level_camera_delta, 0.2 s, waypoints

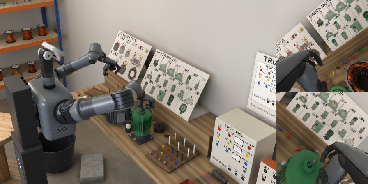R 51 1082 1746, 0 100 -2, 79 1 61, 6, tips 17 31 108, 25 62 109, 6 44 75, -13 40 66. L -175 1003 2076, 0 100 0, -79 0 -62, 28, tips 17 -16 108, 27 -78 109, 6 -44 75, -13 -40 66. Base. Camera 1292, 0 48 88, 100 0 0

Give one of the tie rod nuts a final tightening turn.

R504500508501466500501t499500500i500500500m500500500r500500500 L500500500500500500501t500500500i500500500m500500500r500500500 B500500500
